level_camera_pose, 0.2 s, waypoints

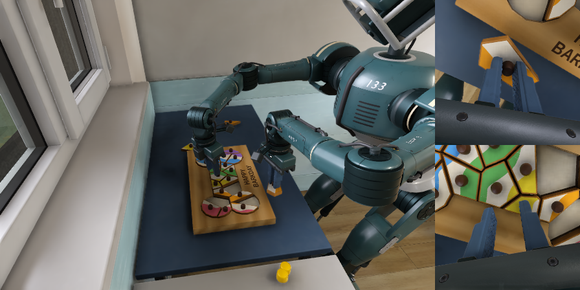R -34 573 730, 14 98 11, 62 0 -79, 28. L 155 565 647, 0 100 -1, -43 1 90, 14. Base. Camera 656, -2 55 84, 100 4 0
R491643432514598511562500421028 L539641412500600499457501590014 B500500500

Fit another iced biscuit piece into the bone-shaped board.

R485643449509599508569500427028 L527641411500600499430501571011
